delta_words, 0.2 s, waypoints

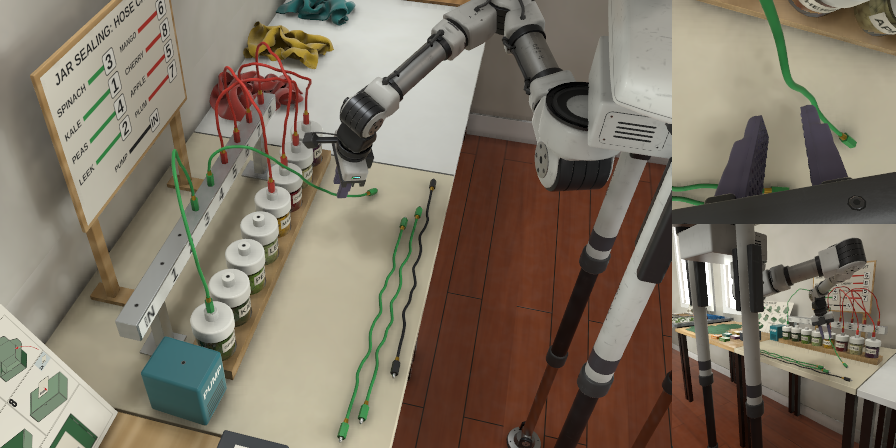R 12 966 1139, -17 96 23, -18 -26 95, 26. Base. Camera 1896, 0 69 73, 100 0 0

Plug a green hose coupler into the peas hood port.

R right 51 down 41 away 75 tipaway 5 ccw 20 tipright 16 B500500500
